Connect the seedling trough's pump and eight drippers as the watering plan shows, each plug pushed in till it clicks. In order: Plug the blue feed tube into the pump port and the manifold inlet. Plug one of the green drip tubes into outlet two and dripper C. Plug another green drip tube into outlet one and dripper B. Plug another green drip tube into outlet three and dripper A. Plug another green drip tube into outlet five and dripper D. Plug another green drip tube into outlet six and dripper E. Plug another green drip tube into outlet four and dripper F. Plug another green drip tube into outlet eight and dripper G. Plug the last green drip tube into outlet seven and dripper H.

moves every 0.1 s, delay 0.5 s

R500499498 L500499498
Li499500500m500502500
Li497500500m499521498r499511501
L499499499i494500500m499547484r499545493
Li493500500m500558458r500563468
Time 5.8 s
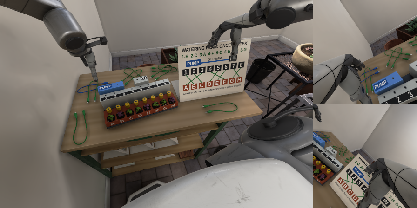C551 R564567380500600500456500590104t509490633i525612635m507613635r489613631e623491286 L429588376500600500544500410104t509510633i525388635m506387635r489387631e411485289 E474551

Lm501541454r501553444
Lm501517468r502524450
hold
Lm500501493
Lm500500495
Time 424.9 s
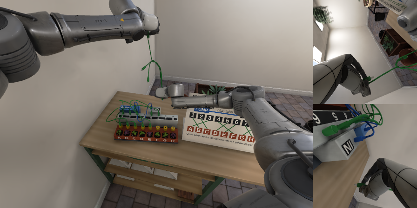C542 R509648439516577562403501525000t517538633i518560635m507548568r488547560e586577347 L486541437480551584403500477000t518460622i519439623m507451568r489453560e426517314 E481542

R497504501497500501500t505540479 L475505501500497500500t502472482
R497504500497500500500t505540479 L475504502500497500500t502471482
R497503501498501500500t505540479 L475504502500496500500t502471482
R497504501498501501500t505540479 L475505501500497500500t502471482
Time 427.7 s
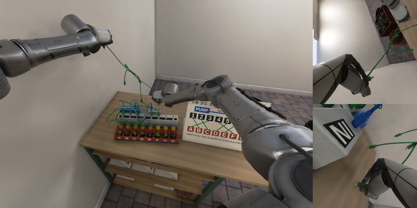C542 R503665445515589543405501530000t517540633i517562636m507548568r488547560e561572354 L423557447457551575413500451000t518460622i519439623m507451568r489453560e404530311 E481542

Rt505540478 Lt502471482
Rt505540478 Lt502471482
Rt505540478 Lt502471482
Rt505540478 Lt502471482
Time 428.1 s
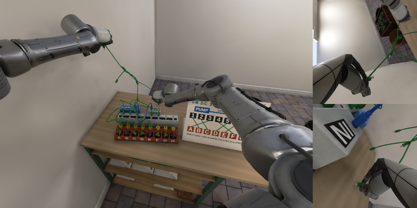C542 R503665445515589543405501530000t517540633i517562636m507548568r488547560e561572354 L423557447457551575413500450000t518460622i519439623m507451568r489453560e404530311 E481542

Rt505540478 Lt502471482
Rt505540478 Lt502471482
Rt505540478 Lt502471482
Rt505540478 Lt502471482
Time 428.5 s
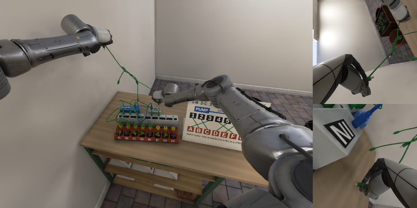C542 R503665445515589543405501530000t517540633i517562636m507548568r488547560e561572354 L423557447457551575413500450000t518460622i519439623m507451568r489453560e404530311 E481542

Rt505540478 L499496496t502471482
Rt505540478 L498489496t502471482
Rt505540478 L497484496t502471482
Rt505540478 L496482496t502471482
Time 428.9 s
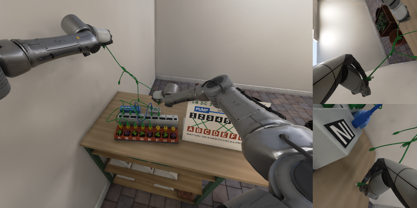C542 R503665445515589543405501530000t517540633i517562636m507548568r488547560e561572354 L423557447457551575413500450000t518460622i519439623m507451568r489453560e404530311 E481542

Rt505540478 L496483496t502471482
Rt505540478 L497483496t502471482
Rt505540478 L496483497t502471482e511493502
Rt505540478 L496483497t502471482
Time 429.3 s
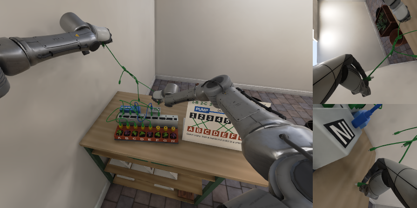C542 R503665445515589543405501530000t517540633i517562636m507548568r488547560e561572354 L422555447457551575413500451000t518460622i519439623m507451568r489453560e404529310 E481542

Rt505540478 L496483496t502471482
Rt505540478 L497483495t502471482
Rt505540478 L497487496t502471482
Rt505540478 L498493496t502471482
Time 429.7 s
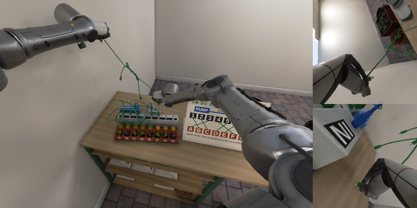C542 R503665445515589543405501530000t517540633i517562636m507548568r488547560e561572354 L421548447457551575413500451000t518460622i519439623m507451568r489453560e405525310 E481542

Rt505540478 Lt502471482
Rt505540478 Lt502471482
Rt505540478 Lt502471482
Rt505540478 Lt502471482
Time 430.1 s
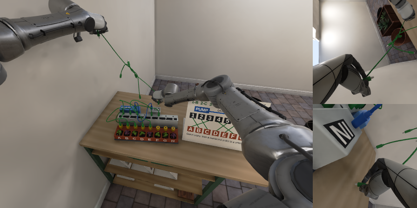C542 R503665445515589543405501530000t517540633i517562636m507548568r488547560e561572354 L419542447457551575413500451000t518460622i519439623m507451568r489453560e407522310 E481542

Rt505540478 Lt502471482
Rt505540478 L500499494t502471482
Rt505540478 Lt502471482
Rt505540478 Lt502471482
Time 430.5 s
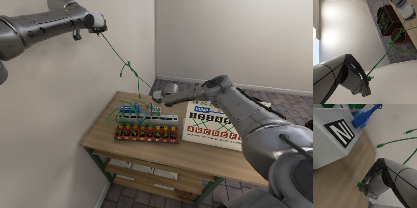C542 R503665445515589543405501530000t517540633i517562636m507548568r488547560e561572354 L419541447457551575413500451000t518460622i519439623m507451568r489453560e408521310 E481542

Rt505540478 Lt502471482
Rt505540478 Lt502471482
Rt505540478 Lt502471482
Rt505540478 Lt502471482
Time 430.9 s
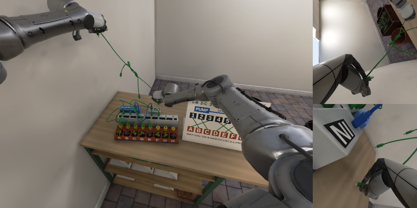C542 R503665445515589543405501530000t517540633i517562636m507548568r488547560e561572354 L419541447457551575413500450000t518460622i519439623m507451568r489453560e407521310 E481542

Rt505540478 Lt502471482
Rt505540478 Lt502471482
Rt505540478 Lt502471482
Rt505539478 Lt502471482
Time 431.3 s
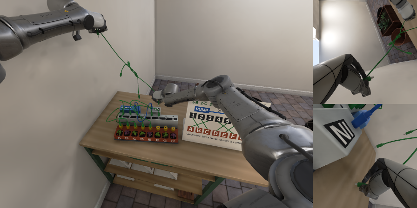C542 R503665445515589543405501530000t517540633i517562636m507548568r488547560e561572354 L419541447457551575413500450000t518460622i519439623m507451568r489453560e407521310 E481542

Rt505539478 Lt502471482
Rt505540478 Lt502471482
Rt505539478 Lt502471482
Rt505539478 Lt502471482
Rt505539478 L500498496t502471482
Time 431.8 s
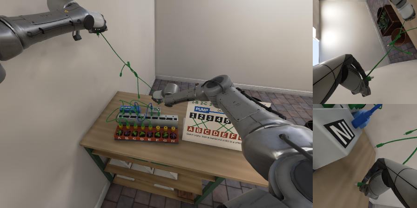C542 R503665445515589543405501530000t517540633i517562636m507548568r488547560e561572354 L419541447457551575413500450000t518460622i519439623m507451568r489453560e407521310 E481542

Rt505539478 L500494496t502471482
Rt505539478 L500490496t502471482
Rt505539478 L499488495t502471482
Rt505539478 L498488495t502471482
